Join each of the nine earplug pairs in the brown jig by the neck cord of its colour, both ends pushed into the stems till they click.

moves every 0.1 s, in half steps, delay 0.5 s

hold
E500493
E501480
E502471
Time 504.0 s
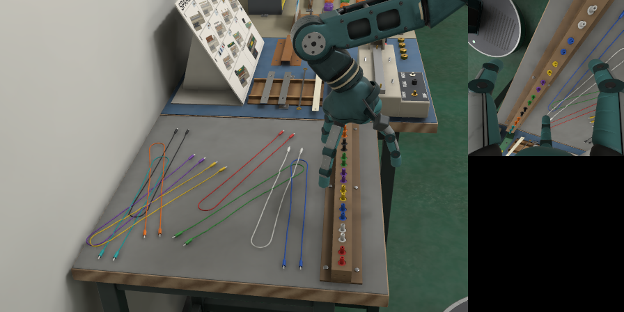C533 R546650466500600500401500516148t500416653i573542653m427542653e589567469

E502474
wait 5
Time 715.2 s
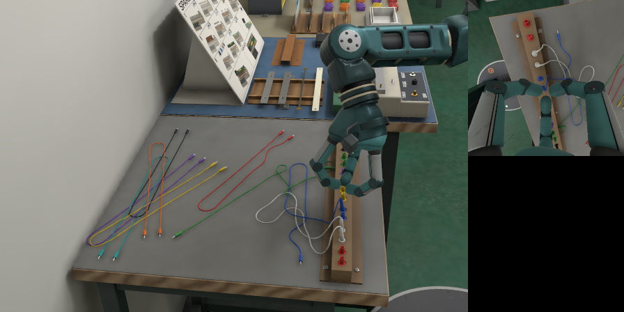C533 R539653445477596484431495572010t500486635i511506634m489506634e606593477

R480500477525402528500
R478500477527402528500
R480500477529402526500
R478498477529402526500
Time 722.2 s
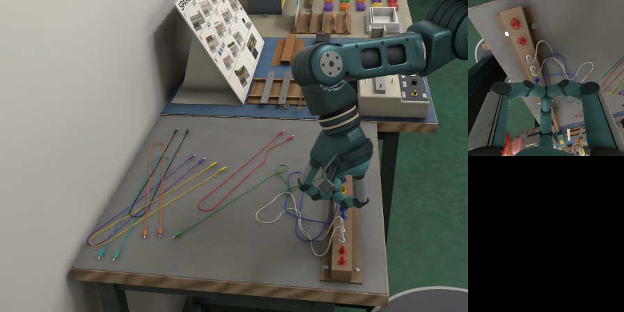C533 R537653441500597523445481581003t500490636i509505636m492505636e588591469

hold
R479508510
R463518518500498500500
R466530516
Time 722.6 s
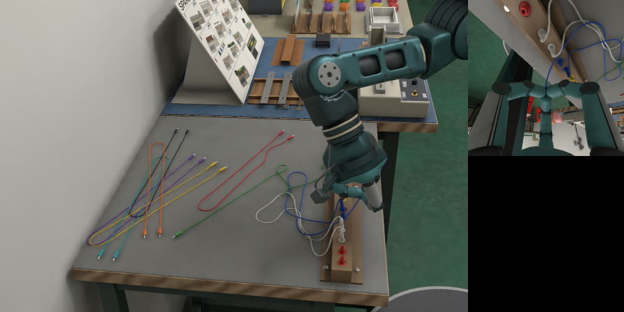C533 R549655443528591529471479593003t500490636i509505636m492505636e588591469

R479540508
R490534504
R498522502
R502516500
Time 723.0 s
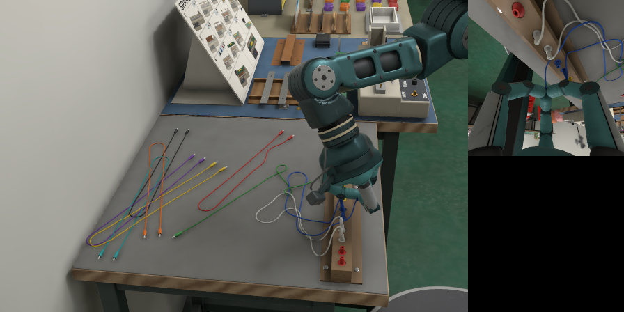C533 R548656444529591529472480594003t500490636i509505636m492505636e587590469

R500514500
R500514500
R500516500
R498516498
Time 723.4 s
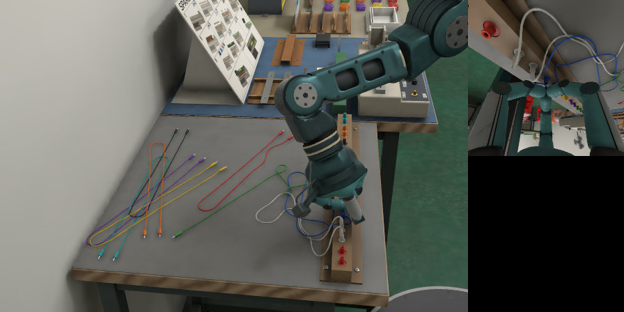C533 R543664447529591529471480593003t500490636i509505636m492505636e581588468

R495514495
R492510491
R490506489
R488504486
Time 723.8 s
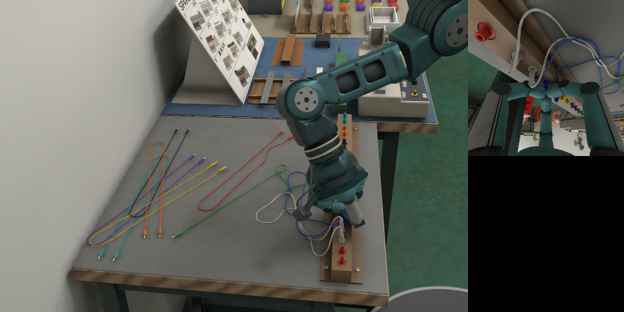C533 R543665447529591529471480594002t500491635i508505635m492504636e580588467

R485504484
hold
hold
R493498493t500506497i491495494m508495493
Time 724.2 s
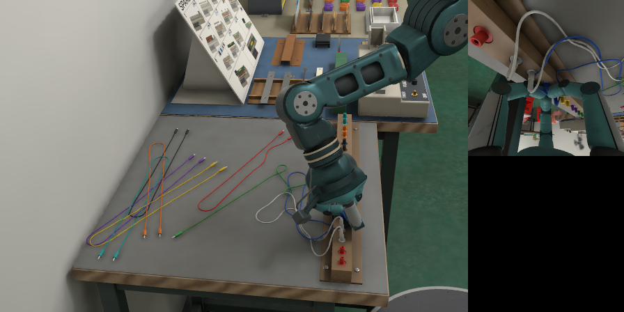C533 R543667447529591529471480593002t500491634i509505635m493504636e579588467

R495494497t500511493i485491489m514492487
R498490498t500514489i480489483m518489482
R500482498t500514489m518489481
R500470498t500515489i480488482
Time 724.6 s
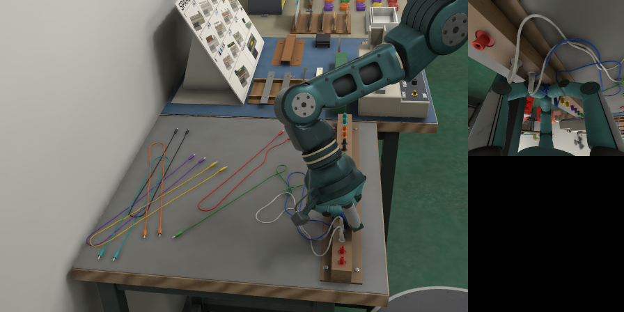C533 R542667446529591529471480593003t500491635i509505635m492505636e578587466

R502466500501502504500
R502470500499518518500
R504480499497536533500
R504490497497548541500
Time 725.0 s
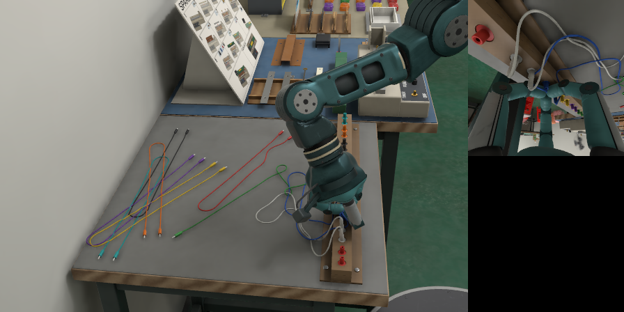C533 R543666447529591529471480593001t500491635i509505636m493504636e580588467

R503498495493552544500
R503500495489554542500
R501502496487554541500
R501502496482554539500
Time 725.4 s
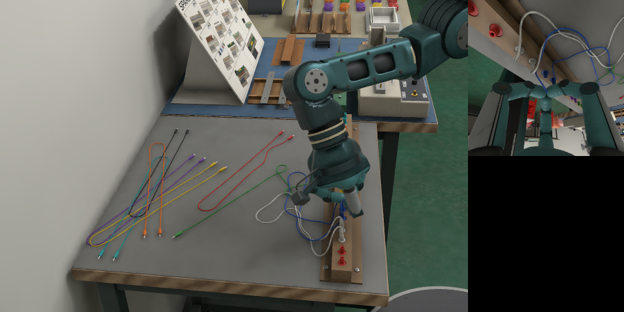C533 R542659446522594526482478596001t500492635i509505636m493504636e586590469

R502502498480552538500
R502502498483542531500
R502502498486530523500
R500502498492516512500
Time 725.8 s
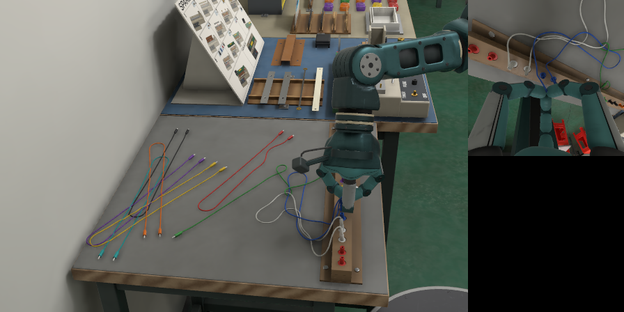C533 R542658445500599515527486595001t500492635i509505636m493504636e606593477

hold
hold
R500500500
R502496500
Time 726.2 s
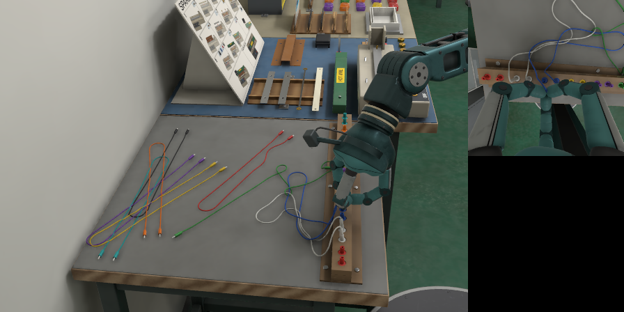C533 R542658444479598506559508580001t500492635i509505636m493504636e621592484

R502478500502494498500
R500464502507486491500
R497472505516466475500
R497486505526442459500
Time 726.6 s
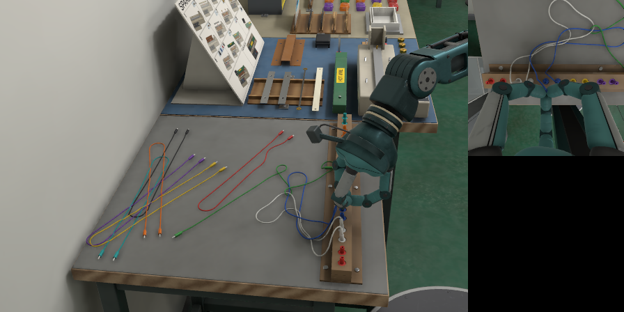C533 R542659444476597504562512577001t500492635i509505636m493504636e623591486

R496496503526426447500
R494500503520422440500
R495500505512426439500
R497504507507436444500
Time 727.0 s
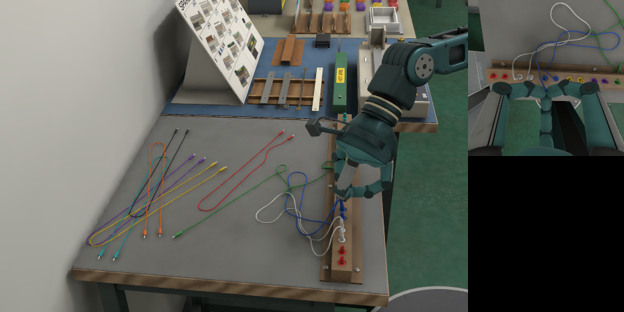C533 R542654444481598507556506582001t500492635i509505636m493504636e623591485

R501518504504458461500
R500530502501480480500
R502522502
R502506502500498498500
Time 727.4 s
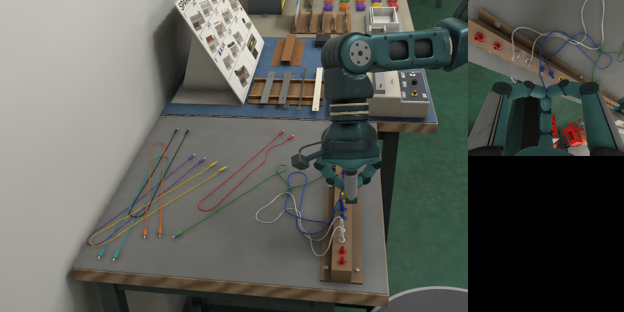C533 R542653445512597521503478598001t500492635i509505636m493504636e602593475

R500500500
hold
hold
R498520498500502500500t500512491i483490486m515491486
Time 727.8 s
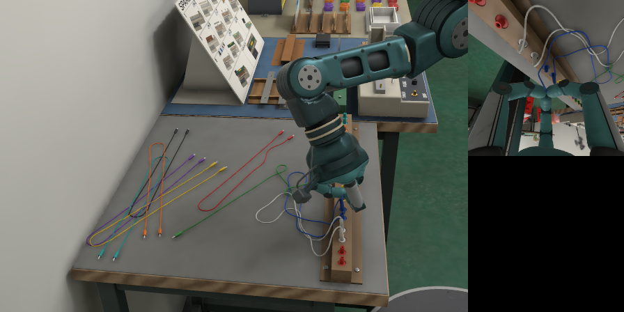C533 R543657446528592529472479594001t500492635i509505636m493504636e583589469

R496536499t500510493i485492489m513493489
R498534500t500509494i487493490m511494490
R500524500500500500500t500508495i489493492m509495492
R500516500t500507495
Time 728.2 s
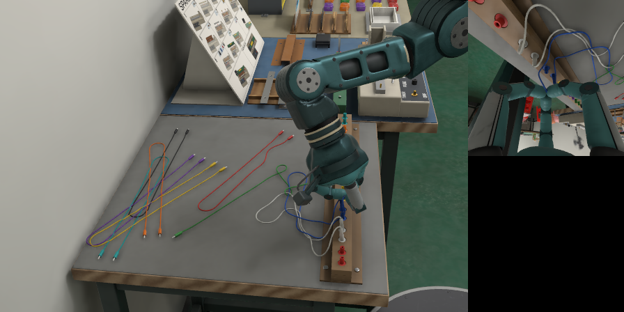C533 R543658446528592529471480593001t500492635i509505636m493504636e582589468

R500512500t500507496i490494493m508496493
R500512500t500505497i492496495m506497495
R500514500
R500514500
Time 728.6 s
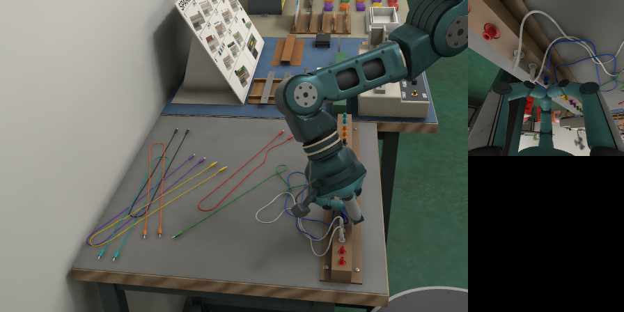C533 R542664446529591529471480594001t500491636i509505636m493504636e580588468

R498514498
R495512495
R492510491
R490508488
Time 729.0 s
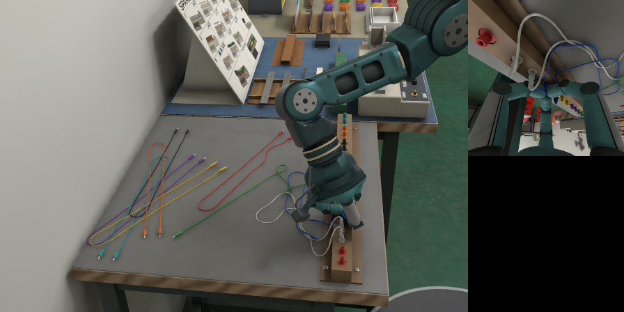C533 R542666446529591529471480594001t500491635i509505636m494504636e579588467

R488506486
hold
hold
R492502491t500508495i487493491m512493491
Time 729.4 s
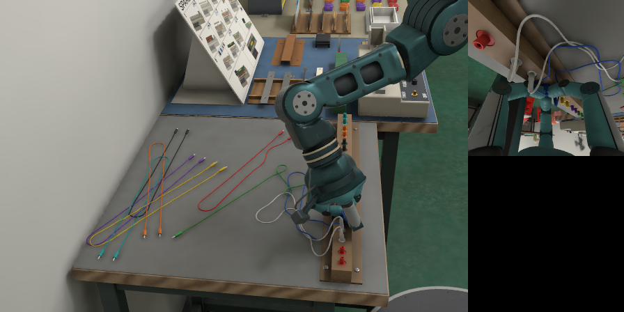C533 R542667446529591529471480594002t500491635i509505635m493504636e578588467

R495498497t500513490i482489484m518490484
R498490500t500514489i480488482m519489482
R500482502
R500472502
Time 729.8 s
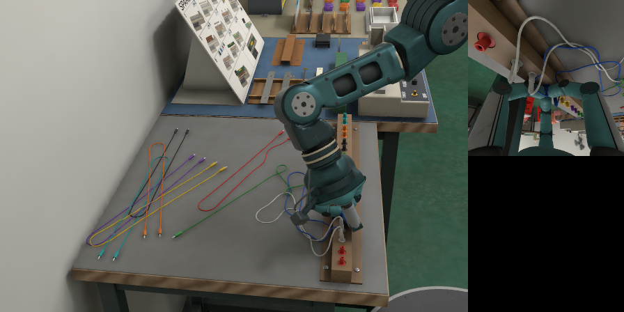C533 R542667446529591529471480594002t500492635i509505636m492505636e577587466

R502466502500504502500t500513490i481489484m516491483
R502472502501520516500t500510493i485491488m512493488
R504482497499538533500
R503492495497548541500t500512492i483490486m514492486
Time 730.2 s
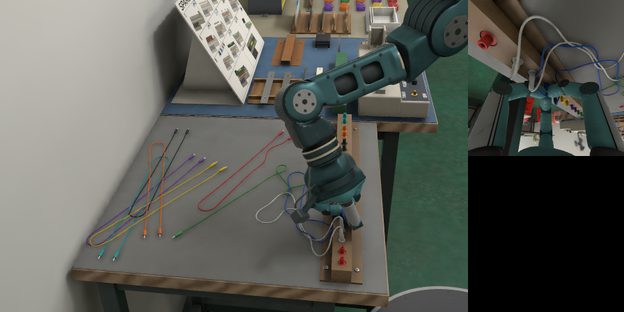C533 R542665446529591528471480594000t500492635i509505636m494504636e579588467

R503496495493552544500t500513490i481489484m516491484
R504498497489554544500t500515489i480488482m518490482
R504502497487554543500
R504502497482552539500
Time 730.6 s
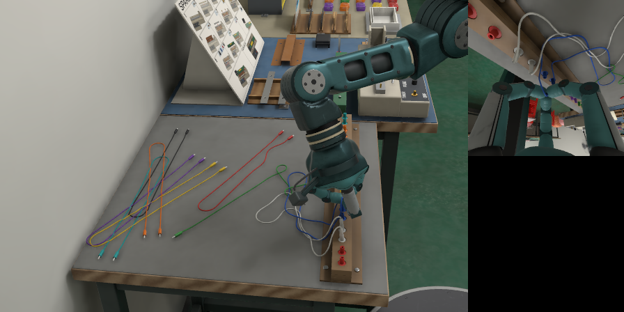C533 R542659446523594526483478596000t500492635i509505636m494504636e585590469

R501502496480550538500
R502502498483542531500
R502502498486530523500
R502502498492516512500
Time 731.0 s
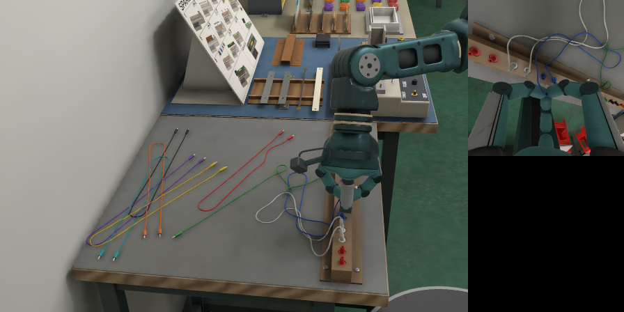C533 R542658445500599515528486595000t500492635i509505636m494503636e605593476

Rt500512492i483490487m514492486
Rt500510493i485491488m512493488
R500502500500500500500
hold
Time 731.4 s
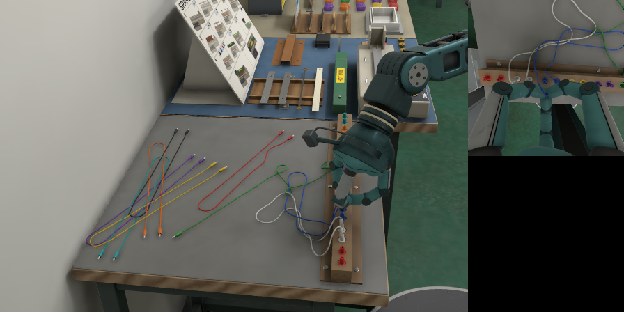C533 R542659444479598505560508580000t500492635i509505636m494503636e621592484

R498502500
R480508503499500494500
R466516504498500490500
R480518501499500492500
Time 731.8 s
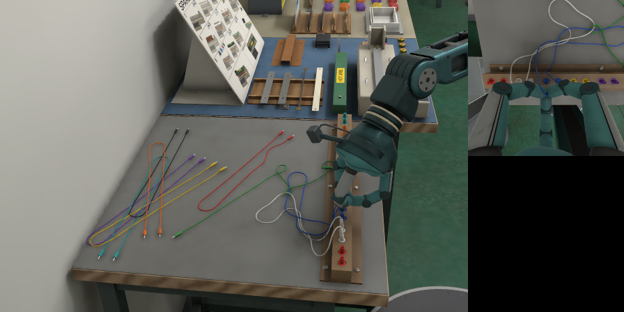C533 R542659443476597504563512577000t500492635i509505636m494503636e623591486

R502516498
R512512498
R512508500
R508506501
R506506501t500511492i484491487m513492487
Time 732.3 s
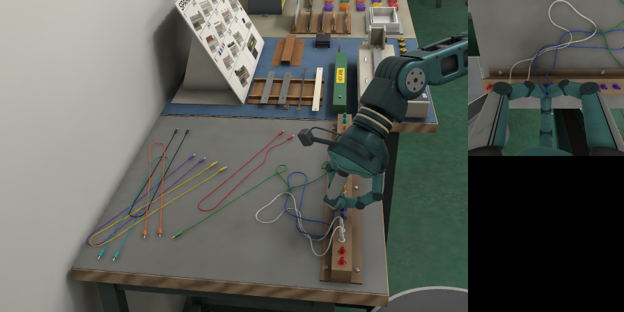C533 R538661444480598503564511576000t500492635i509505636m494503636e619592483

R504508501t500513491i482490485m515491485
R505510503t500514490i480489483m517490483
R505512503t500515489i480488482m518490482
R505514503
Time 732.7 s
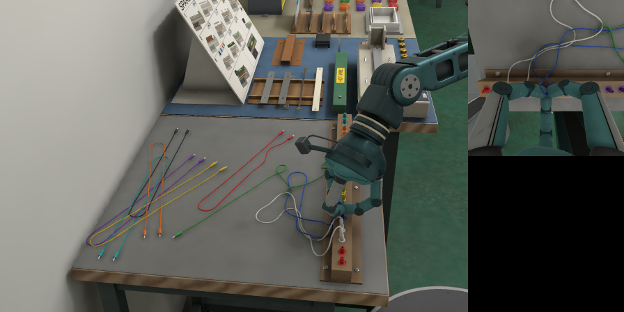C533 R539663444481598503564510576000t500492635i509505636m494503636e619592483

R505516503
R505518503
R504520501
R504520501
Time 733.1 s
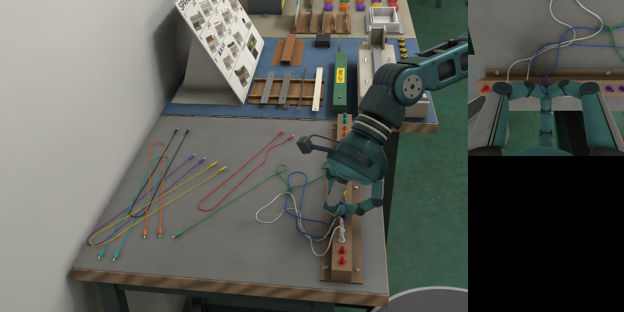C533 R539663444480598503564510576000t500492635i509505636m494503636e620592483

R509524503
R509526505
R511526504
hold
